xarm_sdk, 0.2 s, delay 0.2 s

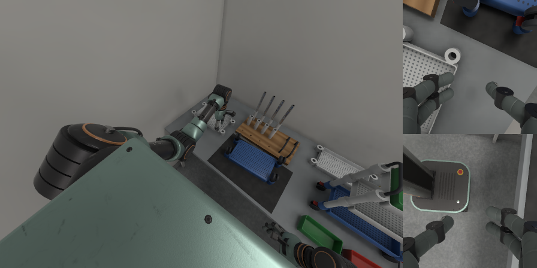R 234 -175 105, -1 36 -93, 99 12 3, 42, tips 0 -30 145, 12 29 147, -12 29 147. L 581 271 125, 0 -5 -100, -96 -28 1, 41, tips 0 30 145, 12 -29 146, -12 -29 146. Base. Head 37 55. Camera 110 43 768, 45 35 -82, 61 -79 0
right.set_servo_cartesian([234.4, -175.4, 104.9, 178.1, -20.8, 97.3])
right.set_gripper_position(281)
right.move_thumb(0.0, -30.1, 145.2)
right.move_index(11.5, 28.8, 146.8)
right.move_middle(-11.5, 28.7, 146.6)
left.set_servo_cartesian([580.8, 270.6, 125.2, 179.4, -2.5, -73.8])
left.set_gripper_position(279)
left.move_thumb(0.0, 29.7, 145.1)
left.move_index(11.5, -28.6, 146.4)
left.move_middle(-11.5, -28.9, 146.4)
base.move(0.0, 0.0, 0.0)
head.move(37.4, 55.0)

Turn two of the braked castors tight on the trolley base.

right.set_servo_cartesian([307.5, -189.2, 99.1, 173.9, -15.7, 111.6])
right.set_gripper_position(206)
right.move_thumb(0.0, -25.8, 144.6)
right.move_index(11.5, 24.7, 146.3)
right.move_middle(-11.5, 25.0, 146.0)
left.set_servo_cartesian([606.0, 223.7, 132.9, 178.2, -1.2, -41.7])
left.set_gripper_position(205)
left.move_thumb(0.0, 25.4, 144.5)
left.move_index(11.5, -24.9, 145.9)
left.move_middle(-11.5, -25.1, 145.9)
base.move(0.0, -0.1, 0.0)
